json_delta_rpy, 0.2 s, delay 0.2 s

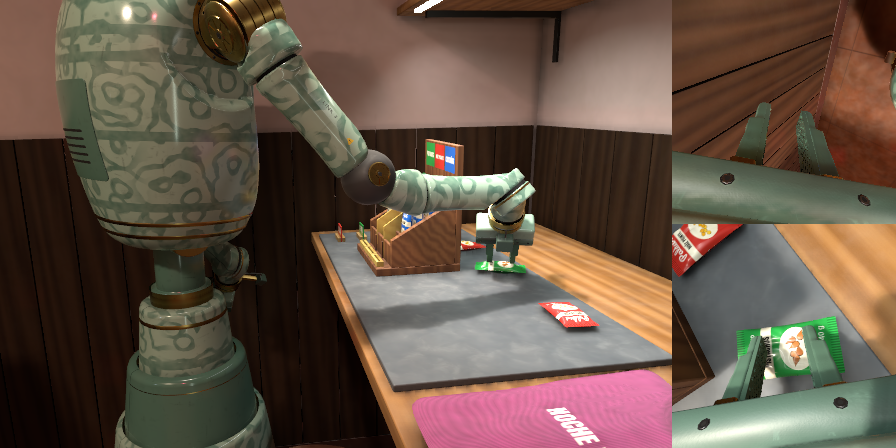R 567 -376 847, 50 37 -78, 59 -80 0, 35. L 205 230 646, 16 58 -80, -57 -61 -56, 26. Base. Camera -414 -1008 1179, 62 75 -22, 77 -64 -2

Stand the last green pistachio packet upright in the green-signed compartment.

{"right": {"position": {"x": -10.2, "y": -15.7, "z": 0.0}}}
